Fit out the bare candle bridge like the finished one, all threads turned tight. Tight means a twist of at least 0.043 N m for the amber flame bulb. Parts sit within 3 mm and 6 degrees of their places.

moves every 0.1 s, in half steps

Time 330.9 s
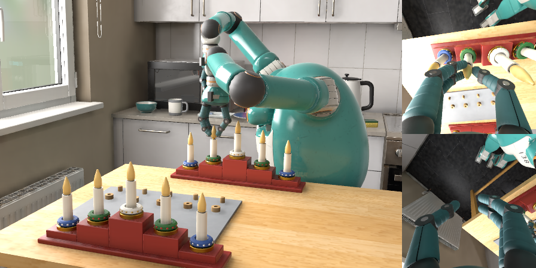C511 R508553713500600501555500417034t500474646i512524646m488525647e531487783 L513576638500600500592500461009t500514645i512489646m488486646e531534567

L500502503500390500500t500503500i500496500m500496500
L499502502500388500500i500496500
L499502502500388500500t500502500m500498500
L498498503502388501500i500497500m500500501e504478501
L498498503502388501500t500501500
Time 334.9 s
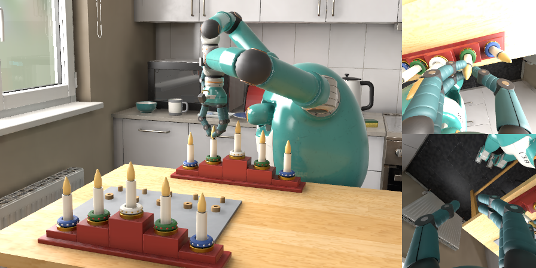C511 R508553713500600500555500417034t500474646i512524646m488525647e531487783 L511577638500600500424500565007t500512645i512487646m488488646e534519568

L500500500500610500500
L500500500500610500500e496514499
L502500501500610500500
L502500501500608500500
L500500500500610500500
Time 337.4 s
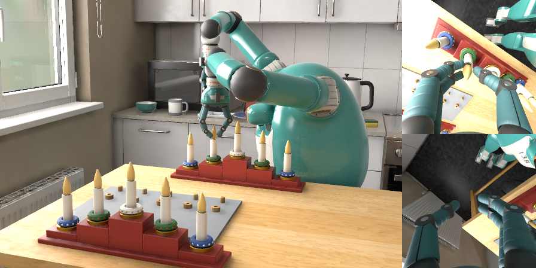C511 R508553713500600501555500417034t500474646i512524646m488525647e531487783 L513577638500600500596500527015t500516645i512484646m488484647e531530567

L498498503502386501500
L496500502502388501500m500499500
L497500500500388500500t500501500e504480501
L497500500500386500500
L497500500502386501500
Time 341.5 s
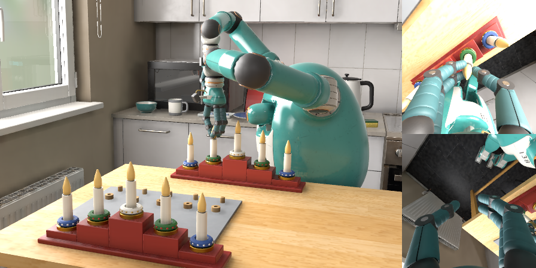C511 R509553713500600501555500417034t500474646i512524646m488525647e531487783 L512577638500600500454500589007t500513645i512488646m488488647e534522568

L500500500500612500500
L500500500499612502500
L500500500499610502500
L500500500500610500500e497512500
L500500500500612500500
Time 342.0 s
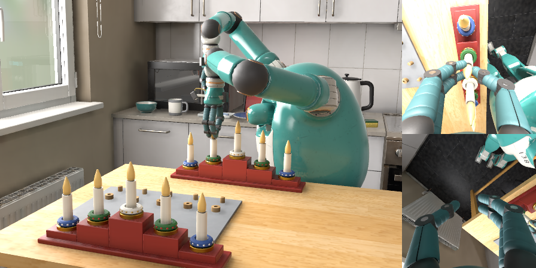C511 R509553713500600500555500417034t500474646i512524646m488525647e531487783 L512577638500600500555500584007t500513645i512488646m488489646e532526567

L500500500500612500500
L500500500500612500500
L500500500500610500500
L501500498500610500500e497512500
L501500498500612500500
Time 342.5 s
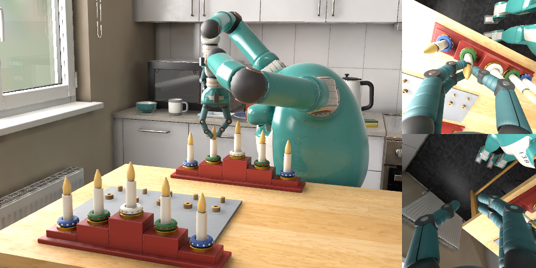C511 R508553713500600501555500417034t500474646i512524646m488525647e531487783 L513577638500600500600500494007t500513645i512488646m488489646e532531567

L500500500499612502500
L500500500499604502500
L500500500498564499500
L500500500498522499500
L502500501500504500500
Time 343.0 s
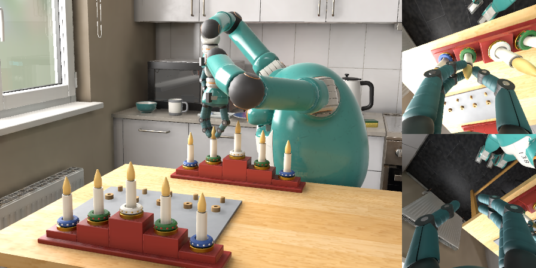C511 R508553713500600501555500417034t500474646i512524646m488525647e531487783 L512577637500600500579500438007t500513645i512488646m488489646e530535567

hold
Lt500494498i500504499m500505499
L502500501500494500500t500498499i500501499m500502499
L502500501500482500500t500501500i500499500m500499500
L500500503501444498500t500502500i500498500m500498500e506484499
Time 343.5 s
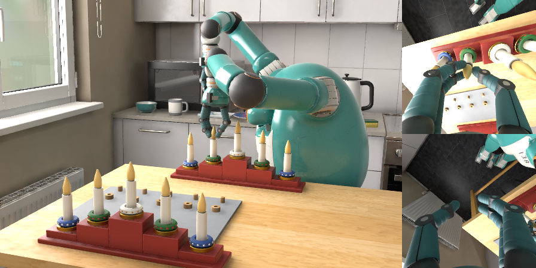C511 R508553713500600501555500417034t500474646i512524646m488525647e531487783 L513577637500600500585500448010t500514645i512487646m488487647e531534567

L500500503501406498500t500503500i500497500m500497500
L500500503500390500500i500497500
L500502503500388500500t500502500
L498498503500388500500t500501500m500499499
L498498503502388501500e504478501
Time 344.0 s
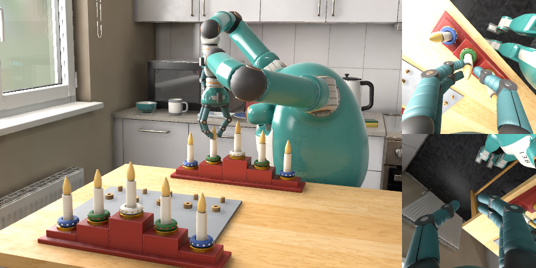C511 R508553713500600501555500417034t500474646i512524646m488525647e531487783 L512577638500600500589500547015t500517645i512484646m488484647e531530568

L499500502502388501500
L497500500500386500500
L497500500500386500500m500501500
L497500500500388500500m500499500e504478501
L497500500500388500500
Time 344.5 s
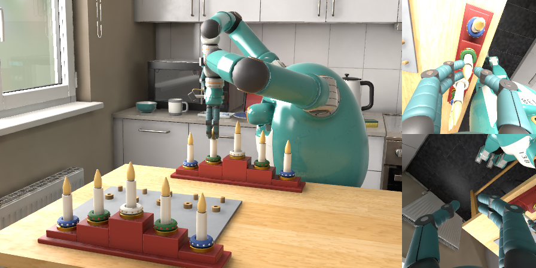C511 R508553713500600501555500417034t500474646i512524646m488525647e531487783 L512577639500600500502500600016t500517645i512484646m488484646e533524568

L496498499502388501500t500501500
L497498498502388501500i500499500
L498500496500386500500
L498500496500386500500e509478502
L498500499502388501500
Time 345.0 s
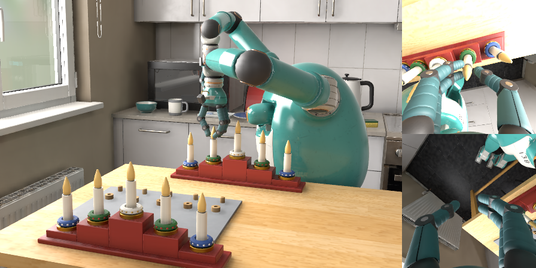C511 R508553713500600501555500417034t500474646i512524646m488525647e531487783 L511577638500600500413500549017t500518645i512483646m488483646e534520568

L500500497502388501500
L500502497501388498500
L501500496501388498500e509478502
L502498497500386500500
L503498500500386500500
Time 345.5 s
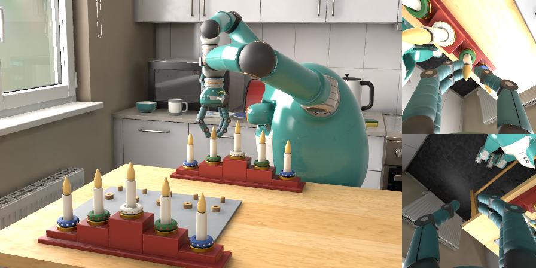C511 R508553713500600501555500417034t500474646i512524646m488525647e531487783 L511577637500600500415500447018t500518645i512483646m488483646e537515568

L503500500502388501500
L501500498502388501500
L501500498500396500500
L501500498500434500500
hold
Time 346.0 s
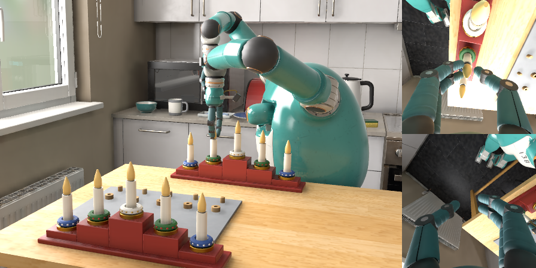C511 R508553713500600500555500417034t500474646i512524646m488525647e531487783 L512577637500600500481500402018t500518645i512483646m488483646e538511568

hold
hold
L500500500500504500500t500496500i500505500m500504500
L500500500500508500500
L500500500500516500500t500496500
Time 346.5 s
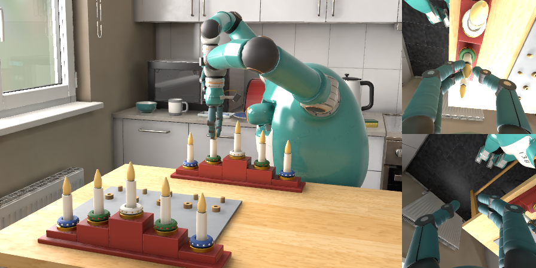C511 R508553713500600501555500417034t500474646i512524646m488525647e531487783 L512577637500600500477500403012t500515645i512486647m488485646e538512568

L500500500500530500500t500496500i500499500m500504500e500500500
L497502500498562499500t500496500i500499499m500499500
L497502500498592499500t500499500i500503499m500501500
L499500502500606500500t500496498i500508498m500504499
L499500502500610500500t500492496i500510497m500508497e496512499
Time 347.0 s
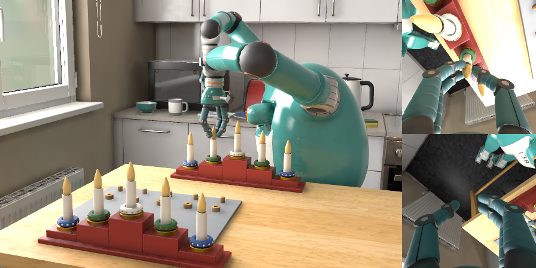C511 R508553713500600501555500417034t500474646i512524646m488525647e531487783 L511577637500600500417500444009t500512645i512487646m488486647e537515567

L499500502500610500500t500490495i500510496m500509496
L499500502500608500500i500509497
L499500502497608500500t500490496m500509497
L499500502497610500500
L499500502500610500500e494512501
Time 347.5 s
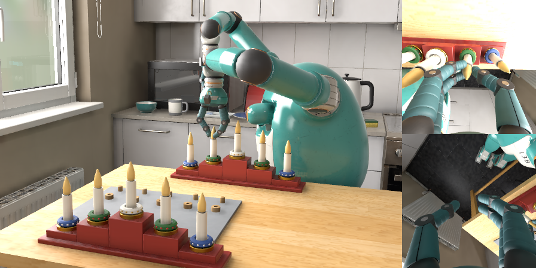C511 R508553713500600500555500417034t500474646i512524646m488525647e531487783 L511577638500600500410500543007t500512645i512488646m488487646e535519568

L499500502500608500500
L502500501500608500500
L502500501500610500500
L500500500500610500500
L500500500499608502500e496512499
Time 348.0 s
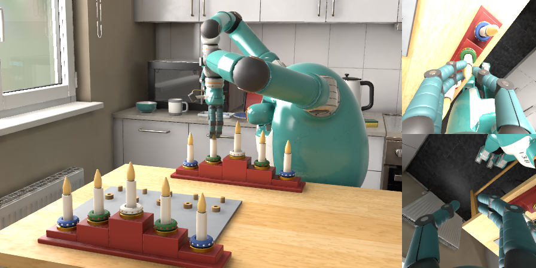C511 R508553713500600501555500417034t500474646i512524646m488525647e531487783 L512577639500600500491500600007t500512645i512488646m488488646e533524568

L502500501499608502500
L500500500500608500500
L501500498500610500500
L501500498500610500500e498512499
L501500498498610499500
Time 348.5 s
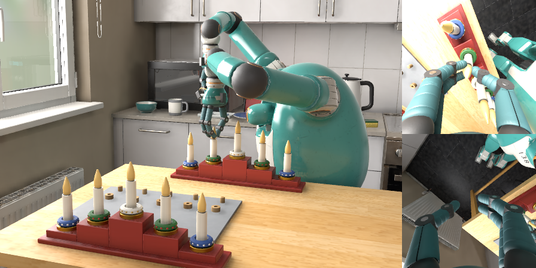C511 R509553713500600501555500417034t500474646i512524646m488525647e531487783 L513577638500600500575500567007t500512645i512488646m488488646e532528567

L501500498498606499500
L501500498500598500500
L498500499500588500500
L500500500500576500500e500506500
L500500500500568500500t500489495m500505498
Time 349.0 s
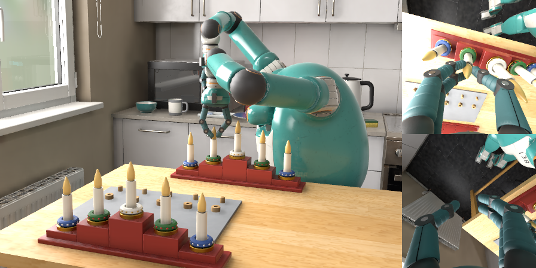C511 R508553713500600501556500417034t500474646i512524646m488525647e531487783 L513577637500600500598500479006t500512645i512487647m488491645e531532567

L499500502500558500500
L499500502500548500500i500511496m500501499
L500500503500538500500
L500500503500530500500
L500500503500518500500
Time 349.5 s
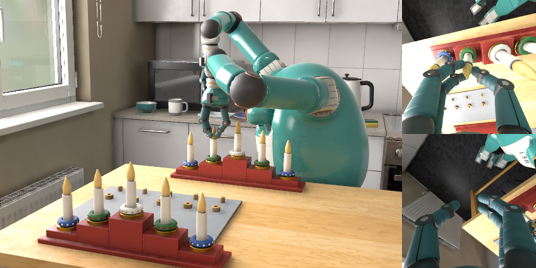C511 R508553713500600501555500417034t500474646i512524646m488525647e531487783 L512577637500600500584500446005t500512645i512486647m488493644e531534567

Li500513495m500499500
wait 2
L500498503t500494498i500507498
L500494503t500499500i500501500m500500499
L502478504t500502500i500499500m500498500
L503458502t500503499i500497499m500497500e505458504
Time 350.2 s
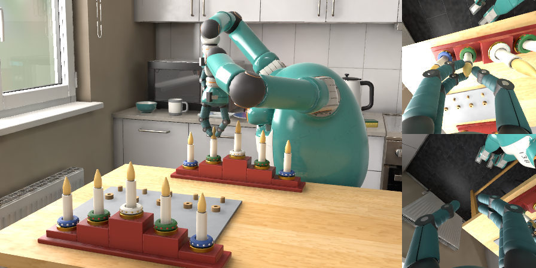C511 R508553713500600501555500417034t500474646i512524646m488525647e531487783 L512576637500600500583500444008t500513645i512484648m488492644e531533567

L502432501500498500500t500504499i500496499m500496500e512434504
L503410500500494500500t500508500i500492500m500491501e513430510
L506400499500484500500t500516501i500486500m500482502e522418511
L508404499501474498500t500519501i500483500m500478502e522428511
L510428497500470500500m500482501e517452508
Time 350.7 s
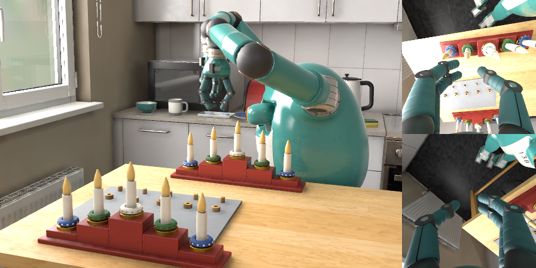C511 R508553713500600501555500417034t500474646i512524646m488525647e531487783 L514552637500600500589500454037t500528646i512472647m488476646e536514569

L510458497500468500500t500509500e511472506
L508482499500470500500e509482502
L506494499500476500500i500499500
hold
L501500498500496500500m500499500
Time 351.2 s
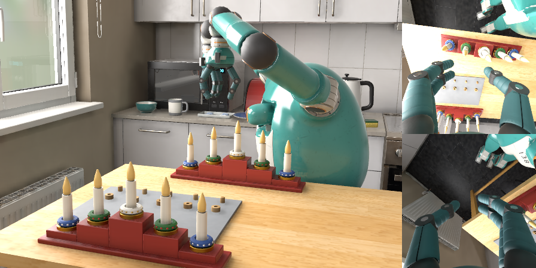C511 R508553713500600501555500417034t500474646i512524646m488525647e531487783 L515546637500600500597500475055t500537646i512464647m488465646e538509570

hold
L500500500
hold
hold
hold
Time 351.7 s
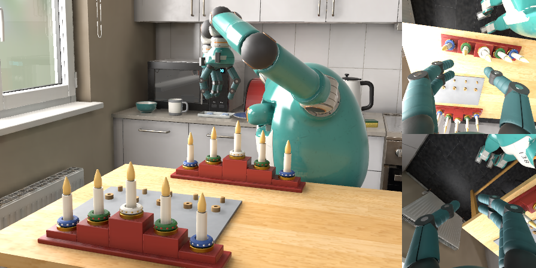C511 R508553713500600501555500417034t500474646i512524646m488525647e531487783 L515546637500600500597500476055t500537646i512464647m488465646e538509570

hold
hold
hold
hold
hold
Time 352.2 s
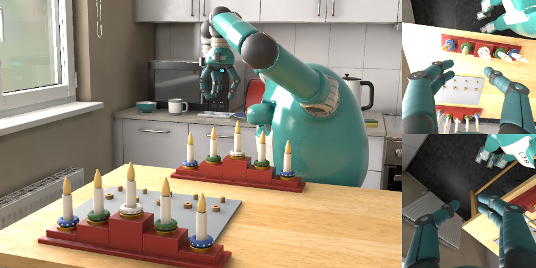C511 R508553713500600501555500417034t500474646i512524646m488525647e531487783 L515546637500600500597500476055t500537646i512464647m488465646e538509570

done
